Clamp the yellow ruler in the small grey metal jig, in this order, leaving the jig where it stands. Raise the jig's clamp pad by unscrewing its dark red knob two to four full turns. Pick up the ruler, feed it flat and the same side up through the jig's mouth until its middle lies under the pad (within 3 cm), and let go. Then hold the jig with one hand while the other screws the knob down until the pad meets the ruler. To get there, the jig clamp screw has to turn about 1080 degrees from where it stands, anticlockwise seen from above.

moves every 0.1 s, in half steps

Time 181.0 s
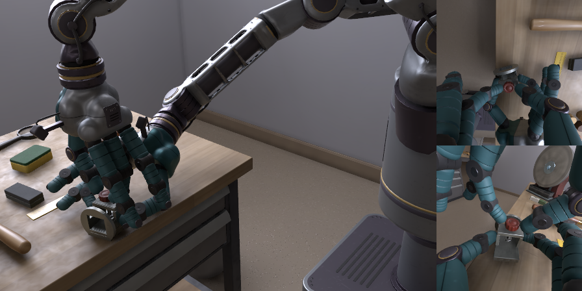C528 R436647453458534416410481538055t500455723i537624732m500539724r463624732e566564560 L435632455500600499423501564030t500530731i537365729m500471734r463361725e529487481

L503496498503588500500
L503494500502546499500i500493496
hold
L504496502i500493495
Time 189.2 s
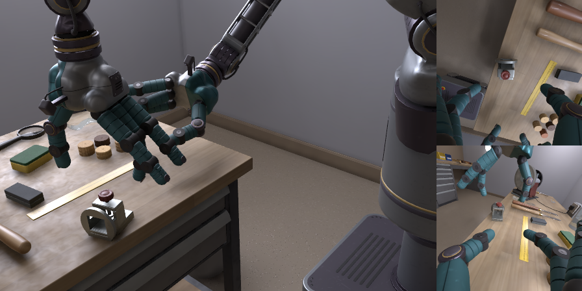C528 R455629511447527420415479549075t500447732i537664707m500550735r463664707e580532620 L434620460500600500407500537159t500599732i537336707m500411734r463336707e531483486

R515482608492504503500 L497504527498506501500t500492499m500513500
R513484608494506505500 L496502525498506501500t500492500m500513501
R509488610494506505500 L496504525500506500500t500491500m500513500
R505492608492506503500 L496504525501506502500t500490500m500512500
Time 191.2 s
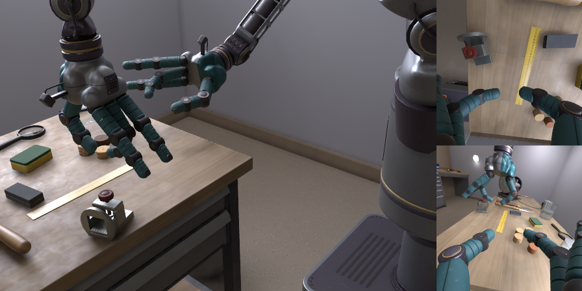C528 R458625557437517424422479559075t500447732i537664707m500550735r463664707e593535643 L428629488501600500417500556044t500539714i537337707m500466710r463337707e526488497

L496506525500506503500t500499492m500499500
L498508524500506503500t500499497i500501501m500502499r500501501
L499510523500506500500t500498499i500504504m500506498r500503502
L498510524t500501499i500500499m500500501r500498498
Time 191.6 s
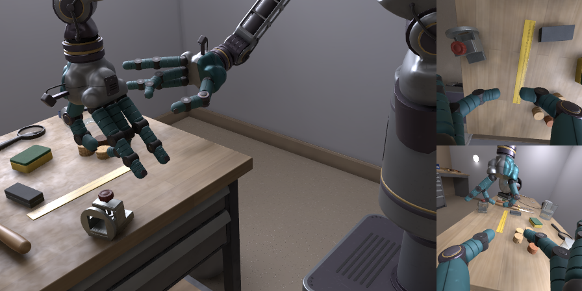C528 R458625557437517424422479559075t500447732i537664707m500550735r463664707e593535643 L427632493500600500420500560043t500539711i537337708m500468709r463338709e525489499

L495510524500502500500t500498496i500501500m500501500r500499499
L497512522501502502500t500499498i500497497m500496502r500496497
L498512521501504502500t500499499
L500514520
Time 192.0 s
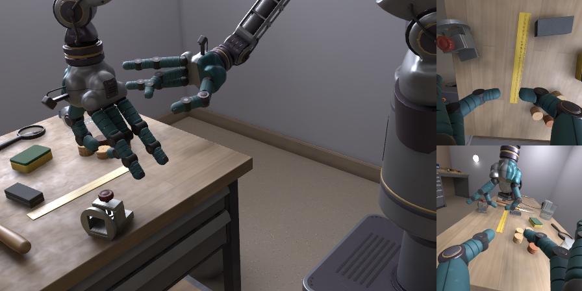C528 R457625557437517424422479559075t500447732i537664707m500550735r463664707e593535643 L425635498500600500421500561042t500537708i537337707m500467710r463336707e523492501

L499516518m500499500
L498518517501502502500
L498518517501504502500
L499518516e485522504
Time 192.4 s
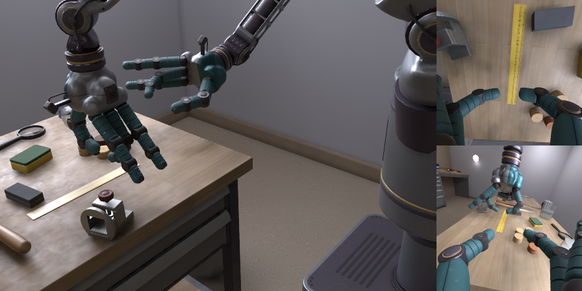C528 R457625557437517424422479559075t500447732i537664707m500550735r463664707e593535643 L424639501500600500422500563044t500537708i537336707m500465711r463337708e521494503

L501518514498502501500e485522504
L500520513498502501500e485522506
L500520510e484522509
L502522506
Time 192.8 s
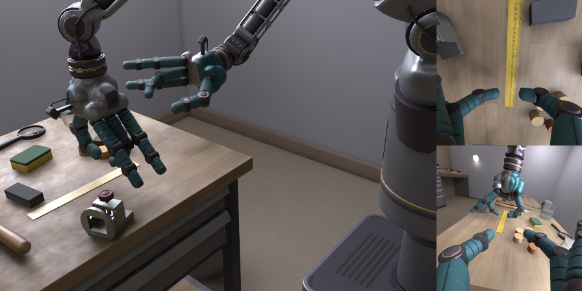C528 R458625557437517424422479559075t500447732i537664707m500550735r463664707e593534643 L424645505500600499424501564044t500537708i537336707m500465711r463337708e519497504

L504522502r500498498
L503518500
L502510499
L503502500r500497497
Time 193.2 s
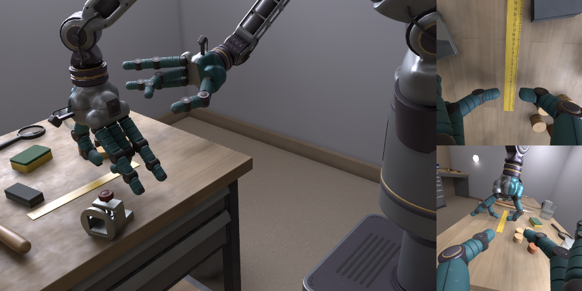C528 R457625557437517424422479559075t500447732i537664707m500550735r463664707e593535643 L424649505500600500423500564044t500537708i537336707m500465711r463338709e517500505

L503498500
L503496500
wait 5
R503496498
hold
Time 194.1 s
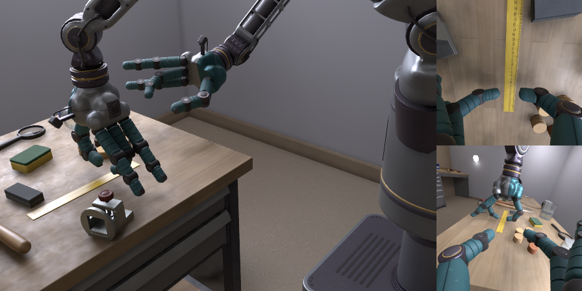C528 R458625557438517424422479559075t500447732i537664707m500550735r463664707e593535643 L424650505500600500423500564044t500537708i537336707m500465711r463338709e517500505

hold
hold
L503496500
L503500500
L501504502
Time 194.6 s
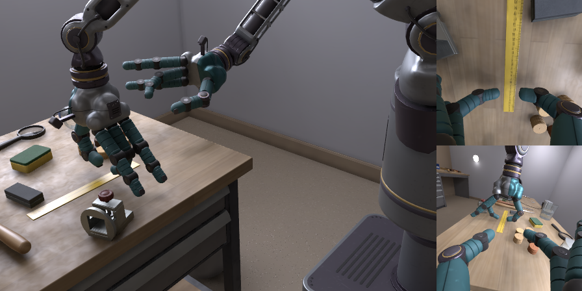C528 R458625556438517424422479559075t500447732i537664707m500550735r463664707e593535643 L424650505500600500423500564044t500537708i537336707m500465711r463338709e517500505

L500508500
L500508500500498500500
L503508500
L503506500
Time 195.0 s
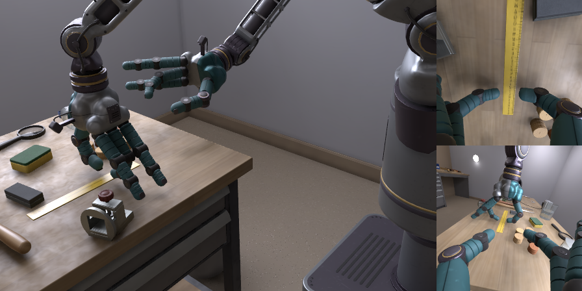C528 R458625556437517424422479559075t500447732i537664707m500550735r463664707e593535643 L423653505500600500423501564044t500537708i537336707m500465711r463338709e516502505

L503506500
L503506500
L503508500
L503508500
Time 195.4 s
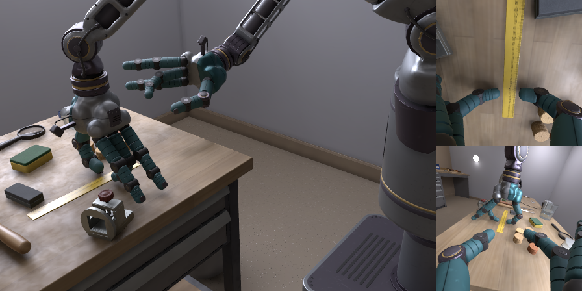C528 R458625556437517424422479559075t500447732i537664707m500550735r463664707e593535643 L423655505500600500423501564044t500537708i537336707m500465711r463338709e515503505

L503508500
L503506500
L503508500
L503496500
